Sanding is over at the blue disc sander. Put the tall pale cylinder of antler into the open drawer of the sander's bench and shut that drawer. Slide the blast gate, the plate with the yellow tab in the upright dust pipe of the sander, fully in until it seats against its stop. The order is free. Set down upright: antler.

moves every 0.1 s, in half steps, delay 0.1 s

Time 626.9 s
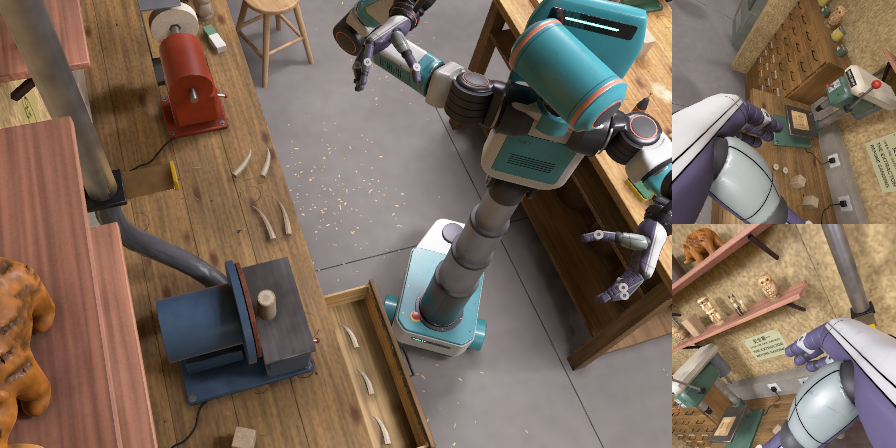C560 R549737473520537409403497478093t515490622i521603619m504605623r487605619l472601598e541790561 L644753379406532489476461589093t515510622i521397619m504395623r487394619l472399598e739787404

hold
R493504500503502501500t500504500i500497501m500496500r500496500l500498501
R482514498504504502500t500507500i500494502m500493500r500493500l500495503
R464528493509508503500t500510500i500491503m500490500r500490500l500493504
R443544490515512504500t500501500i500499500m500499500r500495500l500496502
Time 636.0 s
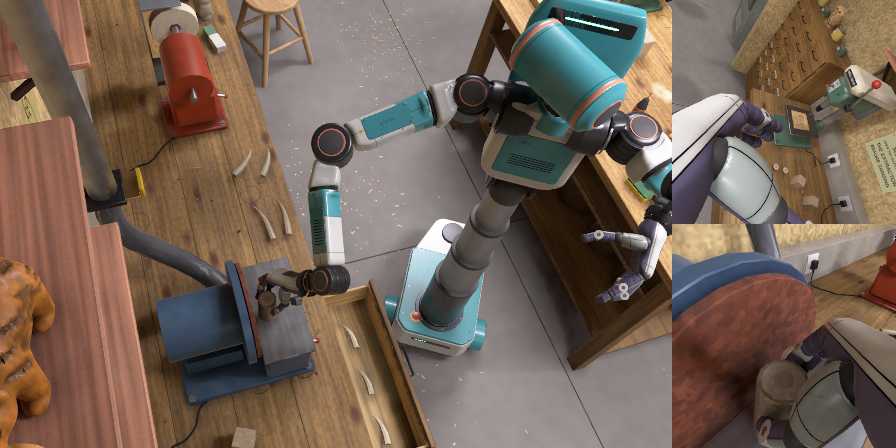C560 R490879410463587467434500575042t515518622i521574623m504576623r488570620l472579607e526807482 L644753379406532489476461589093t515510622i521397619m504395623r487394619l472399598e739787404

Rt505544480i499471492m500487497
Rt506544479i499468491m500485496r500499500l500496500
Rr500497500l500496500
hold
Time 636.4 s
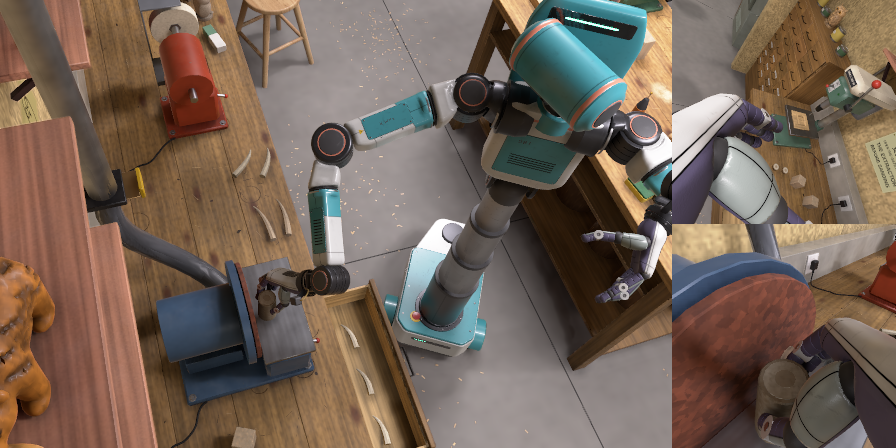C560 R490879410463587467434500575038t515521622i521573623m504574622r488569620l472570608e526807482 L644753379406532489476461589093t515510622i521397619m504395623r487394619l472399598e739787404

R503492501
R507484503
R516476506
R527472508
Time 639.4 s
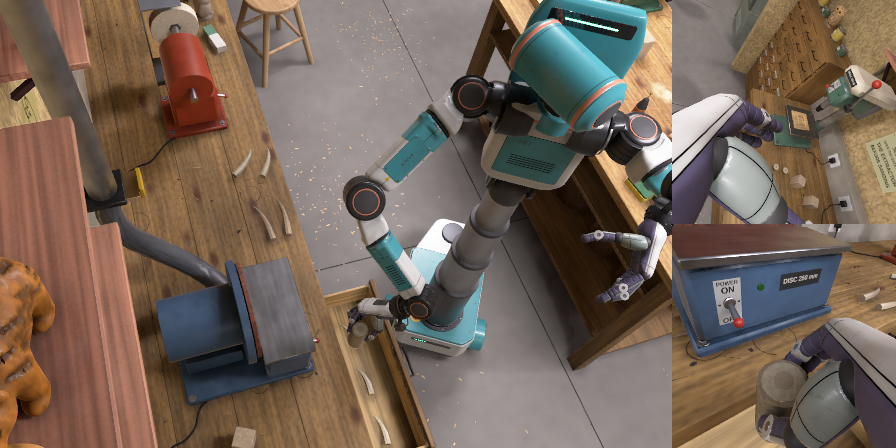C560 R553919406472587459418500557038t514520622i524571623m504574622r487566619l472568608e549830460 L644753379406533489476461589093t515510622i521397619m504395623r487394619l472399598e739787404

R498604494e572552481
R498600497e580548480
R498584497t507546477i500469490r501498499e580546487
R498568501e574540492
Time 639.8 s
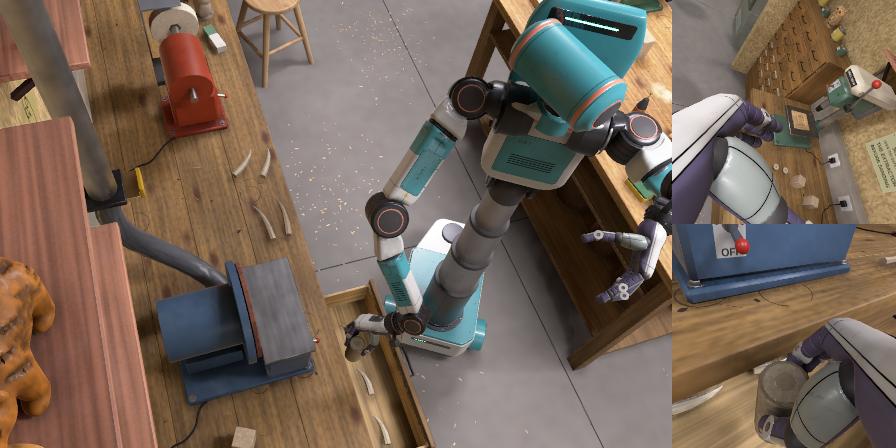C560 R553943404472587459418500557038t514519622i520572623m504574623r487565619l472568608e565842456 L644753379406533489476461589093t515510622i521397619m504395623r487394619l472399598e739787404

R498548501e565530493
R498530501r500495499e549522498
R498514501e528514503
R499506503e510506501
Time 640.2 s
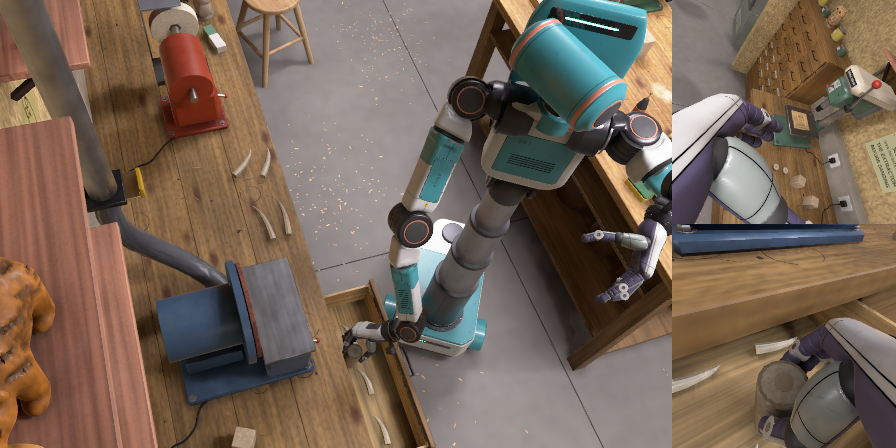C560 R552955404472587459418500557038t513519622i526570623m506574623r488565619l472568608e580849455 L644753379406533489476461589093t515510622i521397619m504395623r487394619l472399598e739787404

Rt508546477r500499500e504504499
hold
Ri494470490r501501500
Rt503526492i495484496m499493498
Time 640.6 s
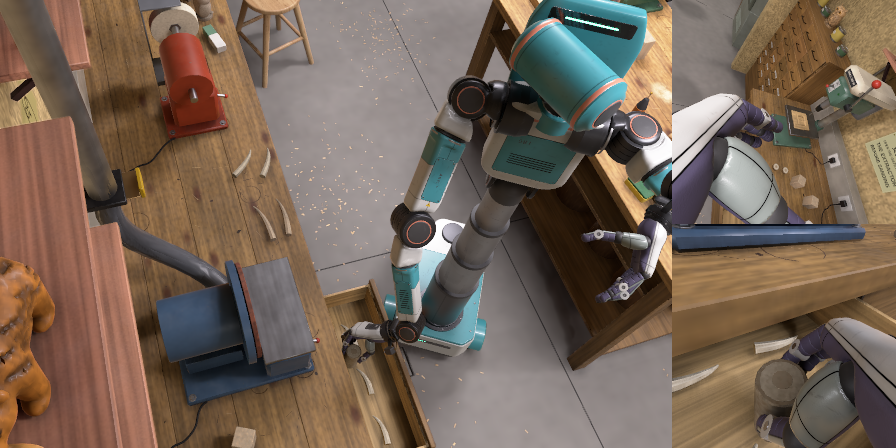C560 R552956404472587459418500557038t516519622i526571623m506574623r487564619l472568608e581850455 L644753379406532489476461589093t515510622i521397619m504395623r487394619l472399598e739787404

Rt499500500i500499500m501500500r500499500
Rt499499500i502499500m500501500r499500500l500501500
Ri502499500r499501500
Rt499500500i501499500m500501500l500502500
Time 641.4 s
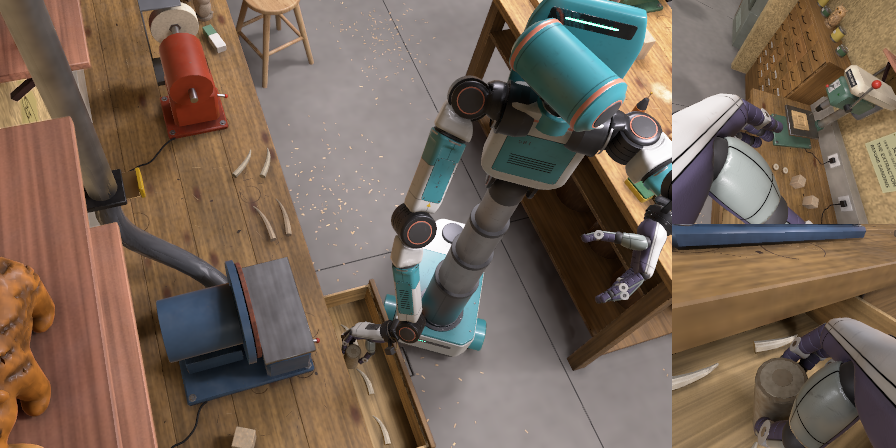C560 R552956404472587459418500557045t516515622i527575623m506577623r487567619l472571608e582850455 L644753379406532489476461589093t515510622i521397619m504395623r487394619l472399598e739787404

Rt500494500i496510500m499511500r501515500l501510498
Rt500495500i498507500m499508500r500511500l500509498
R500500500t500497500i499502500m499504500r500507500l500507498
R502492503m499500500
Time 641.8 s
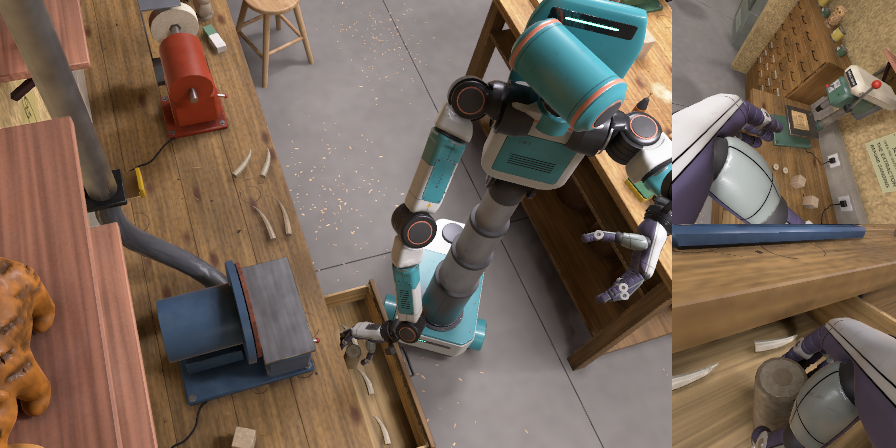C560 R552956404472587459418500557066t515508622i522587623m505590623r488585619l473585606e582850455 L644753379406532489476461589093t515510622i521397619m504395623r487394619l472399598e739787404

R506480508i499500500m500498500
R510462515m500497500
R519444526m500498500
R531430532497498499500
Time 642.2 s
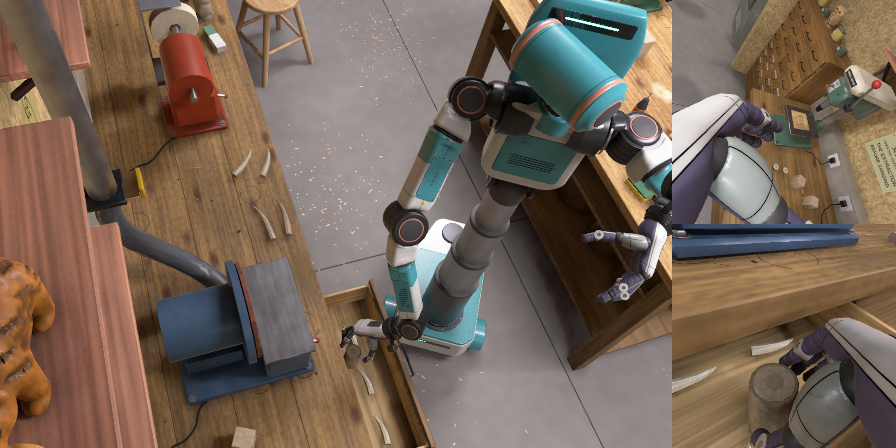C560 R554952406472587459418500557067t515507622i521588623m504589623r488588620l473589604e574847455 L644753379406532489476461589093t515510622i521397619m504395623r487394619l472399598e739787404

R547426538498498497500
R564438542498498497500
R580458545498500497500
R593480546498500497500
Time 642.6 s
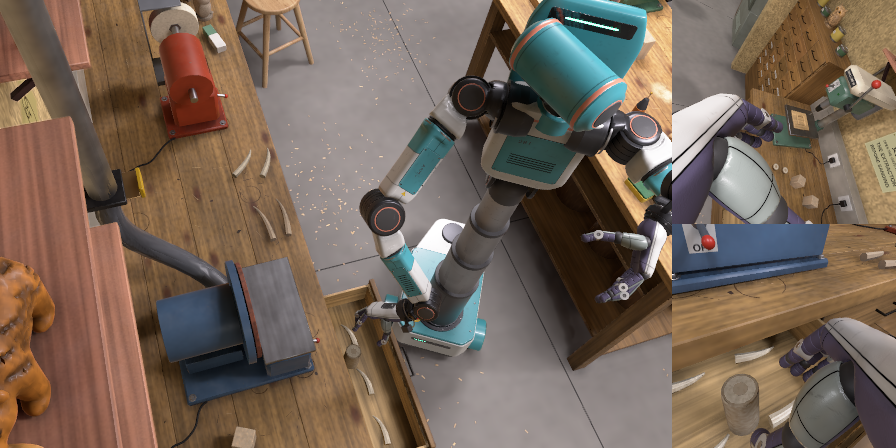C560 R564937414474587457417502556066t515507622i521588623m504588623r488588620l473589604e559838456 L644753379406532489476461589093t515510622i521397619m504395623r487394619l472399598e739787404

R598494546498498497500
R598508546498498497500
R592524545498500497500e551530490
R572548536499500496500e560528486
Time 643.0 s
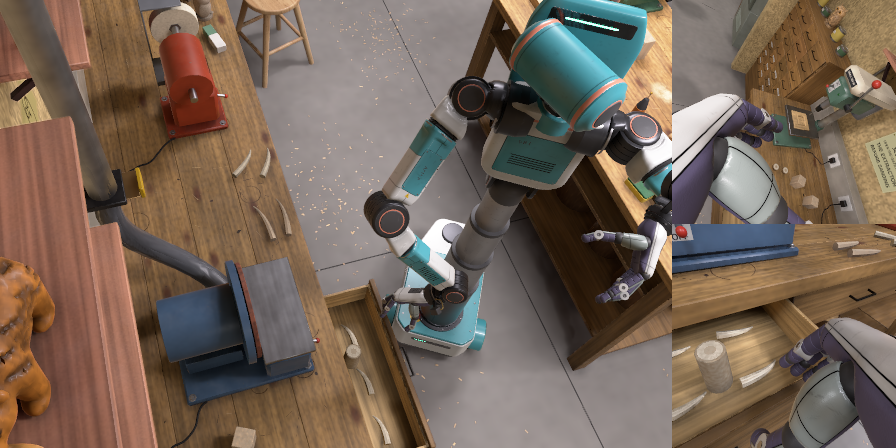C560 R585935424477586456417506555066t515507622i521588623m504588623r488588620l473589604e564842457 L644753379406532489476461589093t515510622i521397619m504395623r487394619l472399598e739787404

R538576521e560536501
R509594511499500498500e560544515
R497596507e562544524
R495580503
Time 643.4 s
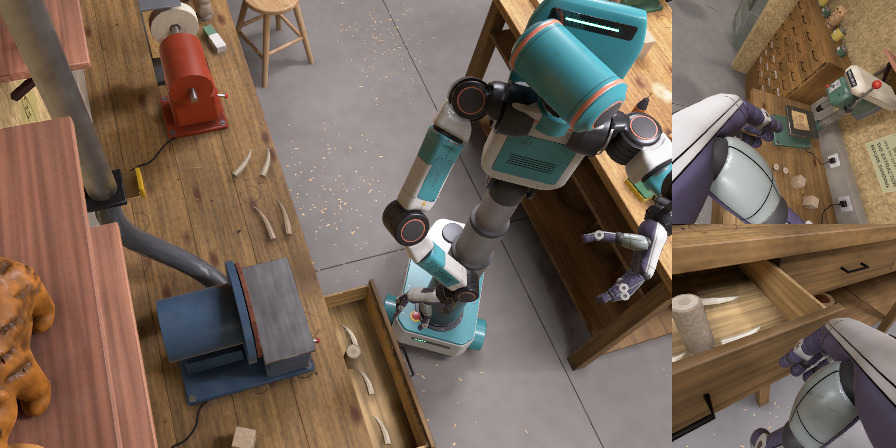C560 R594951429478586455417508555066t515507622i521588623m504588623r488588620l473589604e578850457 L644753379406532489476461589093t515510622i521397619m504395623r487394619l472399598e739787404

R496556501501498497500
R497530499
R498512501
hold
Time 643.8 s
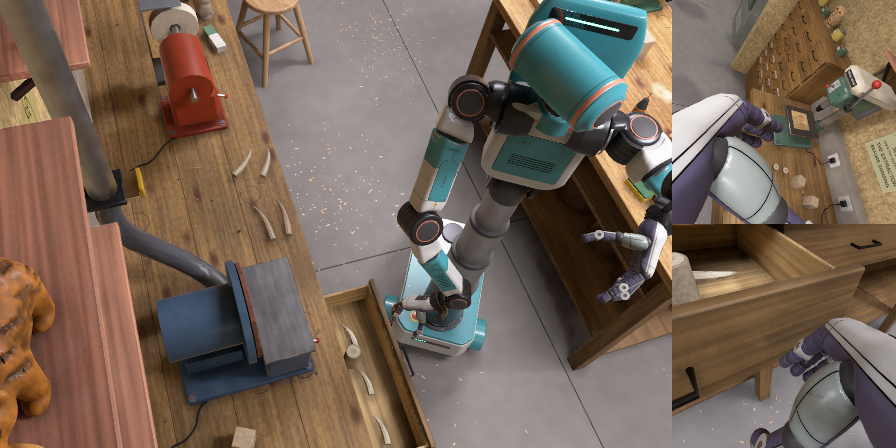C560 R593964429479587455417508554066t515507622i521588623m504588623r488588620l473589604e587856461 L644753379406532489476461589093t515510622i521397619m504395623r487394619l472399598e739787404

hold
hold
hold
R488498496
R470500491
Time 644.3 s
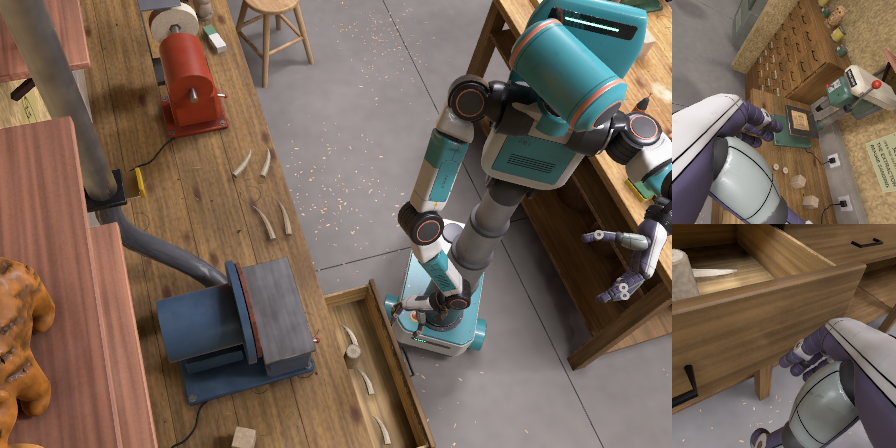C560 R593964430479587455416509554066t515507622i521588623m504588623r488588620l473589604e588856461 L644753379406532489476461589093t515510622i521397619m504395623r487394619l472399598e739787404

R450500485
R435498481498500501500
R417498473
R406498471498500501500i502504500
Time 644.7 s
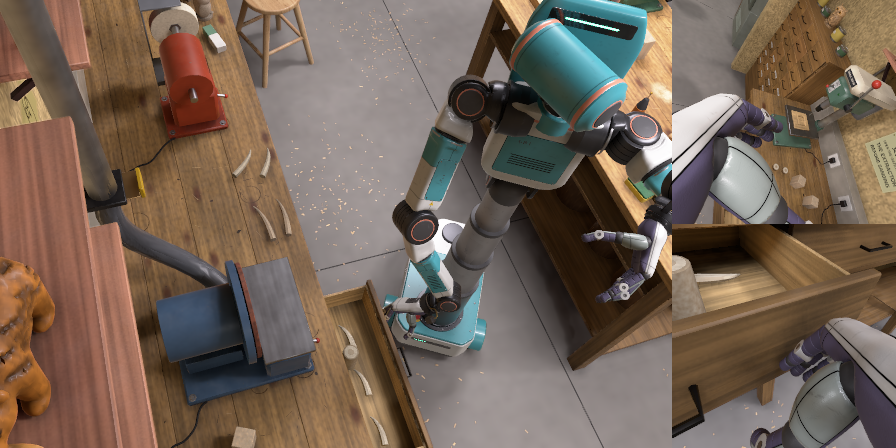C560 R584964427479587455417509555065t515507622i519585623m504588623r488588620l473589604e583855461 L644753379406532489476461589093t515510622i521397619m504395623r487394619l472399598e739787404

R404498470
R406498471498500501500i503505499
R406498471
R407498473i503505499
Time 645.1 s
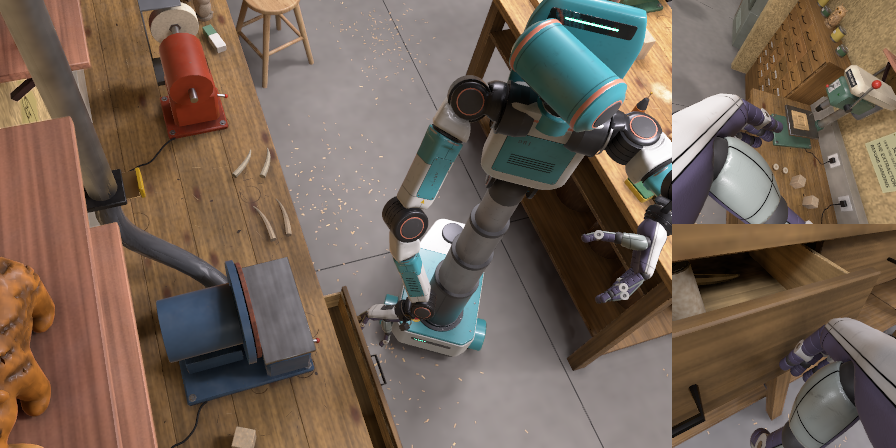C560 R565964420479586454417509555065t515507622i520586623m504588623r488588620l473589604e576852461 L644753379406532489476461589093t515510622i521397619m504395623r487394619l472399598e739787404

R417498476i503505499
R432498480
R451498487498500501500i502505499
R465498490
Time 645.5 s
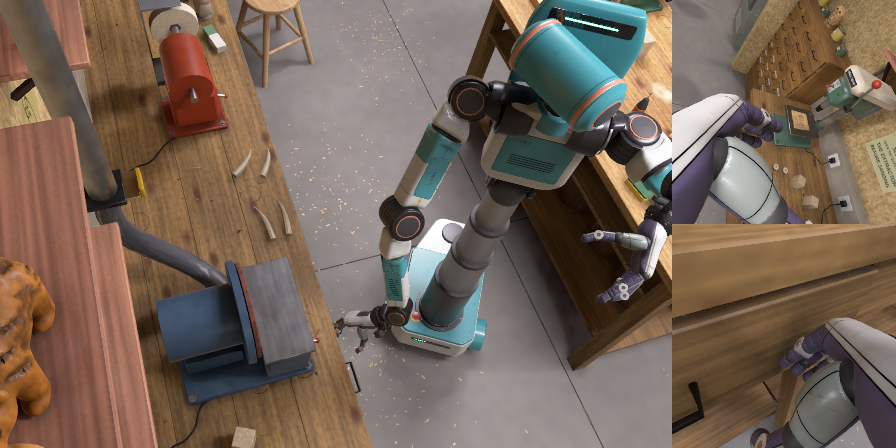C560 R547965415479586454417509555066t515507622i522588623m504588623r488588620l473589604e574852461 L644753379406532489476461589093t515510622i521397619m504395623r487394619l472399598e739787404

R471498493
R477498494i501504500
R481498496
hold
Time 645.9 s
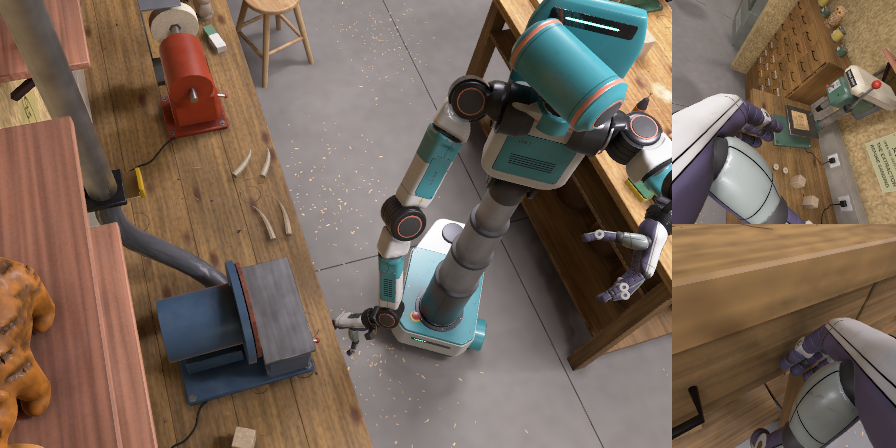C560 R542964413479586453417509555065t515507622i520585623m504588623r488588620l473589604e575852461 L644753380406532489476461589093t515510622i521397619m504395623r487394619l472399598e739787404

Ri504510499
Ri504511499
R491498497t500498500i505514498m500502500r500502500l500501500
R497496499t500495500i506519496m500505500r500506500l499504498
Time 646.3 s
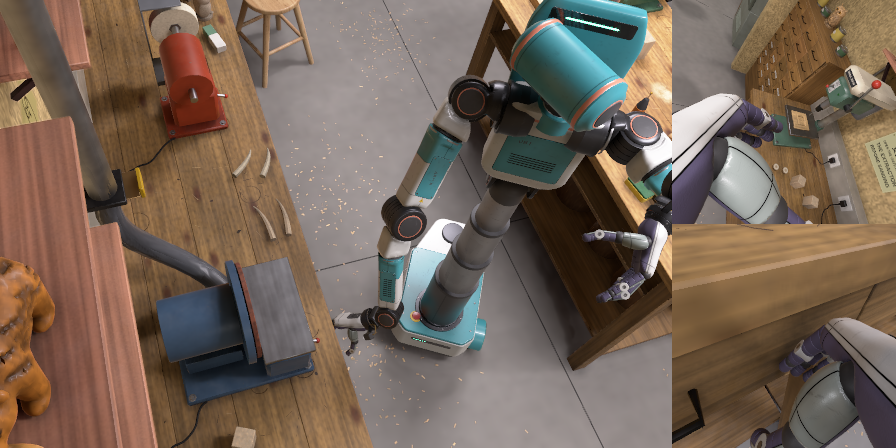C560 R542964413479586454417509556064t515507622i519583623m504588623r488588620l473589604e576852461 L644753380406532489476461589093t515510622i521397619m504395623r487394619l472399598e739787404

R509492506t500494500i506522495m500507500r500507500l499505498
R531484518i506521495m500505500
R551478526i505517495l500502499
R566478531500498500500i500502499
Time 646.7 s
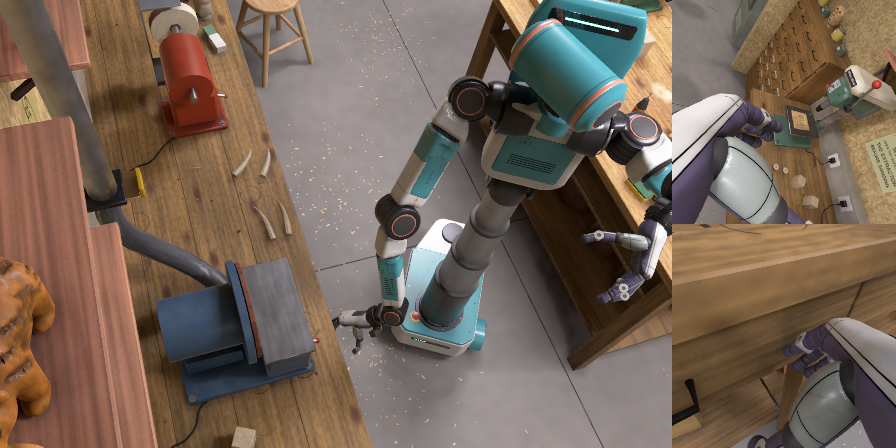C560 R547962416478586453417509555084t515501622i525604619m504595623r488595620l472594602e571850461 L644753379406532489476461589093t515510622i521397619m504395623r487394619l472399598e739787404

R565480529i496491503
R549484520i496489503
R530490513
R514496507i499497501
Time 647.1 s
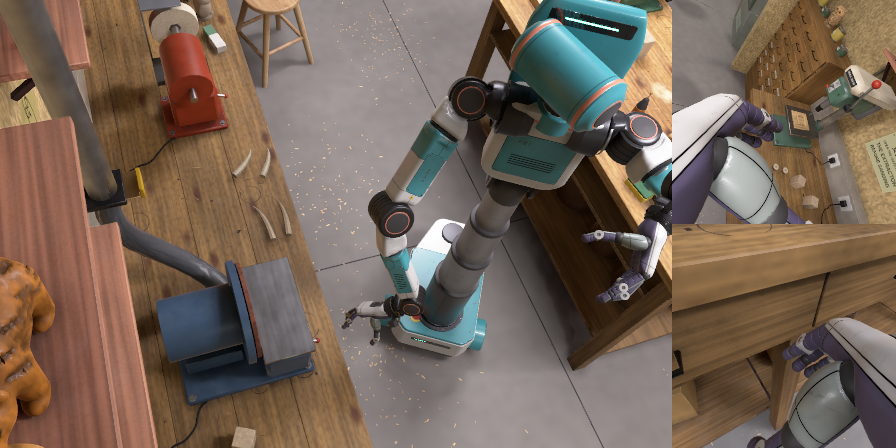C560 R559958421479586453417509554081t515500622i522597621m504595623r488596620l472595602e567847461 L644753379406532489476461589093t515510622i521397619m504395623r487394619l472399598e739787404

hold
hold
hold
hold
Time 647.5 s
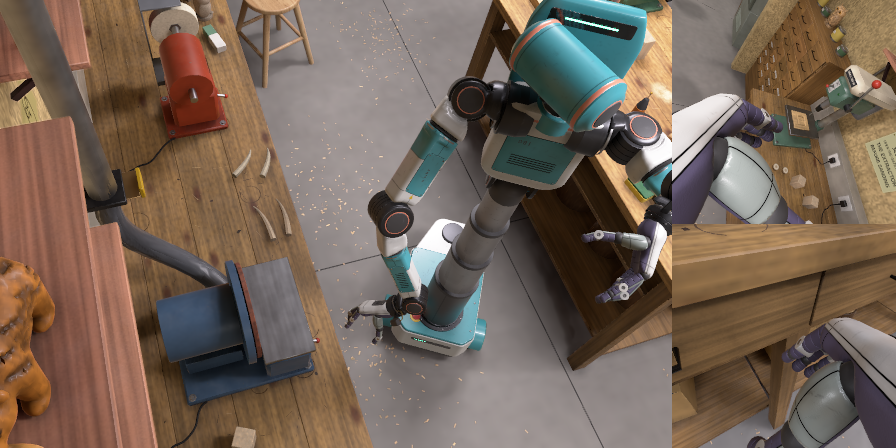C560 R560958422479586453417509554080t515500622i521595622m504595623r488596620l472595602e566847461 L644753379406532489476461589093t515510622i521397619m504395623r487394619l472399598e739787404

hold
hold
hold
hold
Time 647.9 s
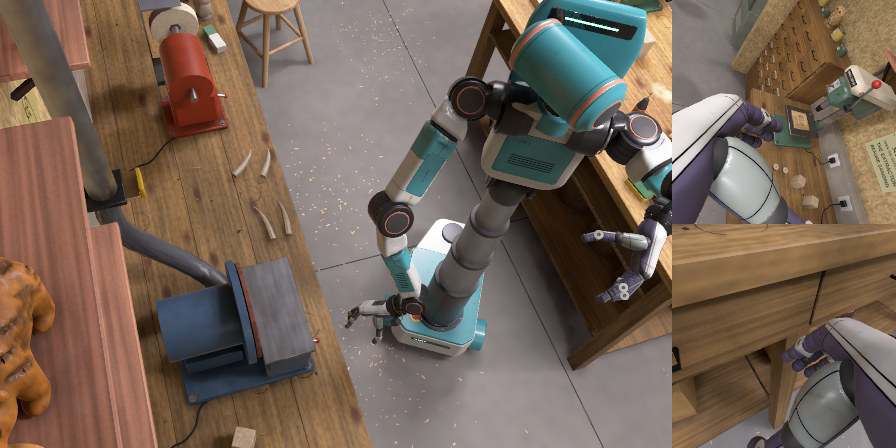C560 R560958422479586453417509554080t515500622i521595622m504595623r488596620l472595602e566847461 L644753379406532489476461589093t515510622i521397619m504395623r487394619l472399598e739787404

hold
hold
hold
hold
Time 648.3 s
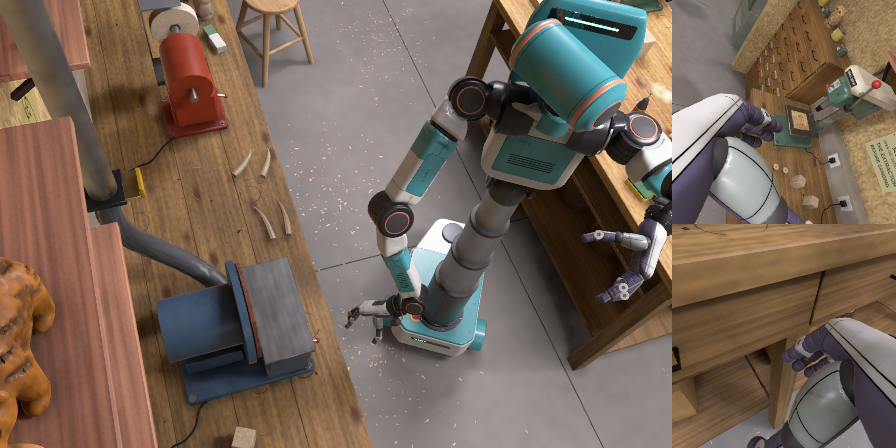C560 R560958422479586453417509554080t515500622i521595622m504595623r488596620l472595602e566847461 L644753379406532489476461589093t515510622i521397619m504395623r487394619l472399598e739787404

done
